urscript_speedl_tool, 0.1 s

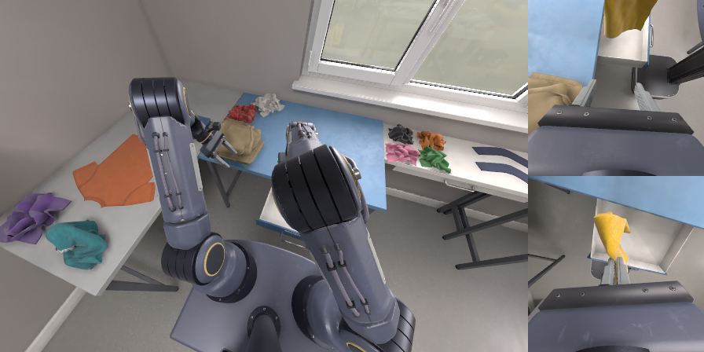R 105 576 382, 0 100 0, 100 0 -1, 4. L -146 592 487, 61 77 -19, -30 0 -95, 70. Base. Camera 1555, 0 83 56, 100 0 0

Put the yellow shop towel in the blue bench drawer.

speedl(in_tool([-0.004, 0.006, -0.015, 0.00, 0.00, -0.69]), a=5) # right
rq_move(255) # right
speedl(in_tool([0.002, -0.018, 0.022, -0.07, 0.11, 0.10]), a=5) # left
rq_move(93) # left
set_base([0.000, 0.000, 0.00])
